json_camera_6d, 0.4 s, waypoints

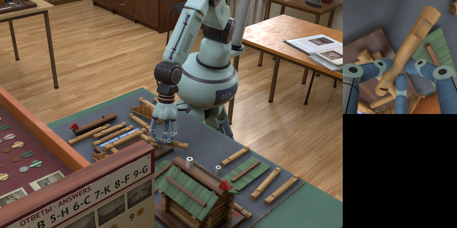R -28 95 1516, -7 94 33, -19 31 -93, 18, tips 0 -21 147, 12 10 144, -12 10 145. Base. Camera 965, 2 -85 -53
{"arm": {"position": [-0.028, 0.095, 1.516], "rotation": [0.980, 0.123, -0.154, -0.185, 0.310, -0.933], "gripper": 0.018, "thumb": [0.000, -0.021, 0.147], "index": [0.012, 0.010, 0.144], "middle": [-0.012, 0.010, 0.145]}, "base": [0.000, 0.000, 0.000]}

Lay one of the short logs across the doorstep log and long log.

{"arm": {"position": [-0.146, 0.095, 1.509], "rotation": [0.802, 0.339, -0.491, -0.564, 0.160, -0.810], "gripper": 0.003, "thumb": [0.000, -0.015, 0.144], "index": [0.011, 0.006, 0.143], "middle": [-0.010, 0.006, 0.143]}, "base": [0.000, 0.001, -0.001]}
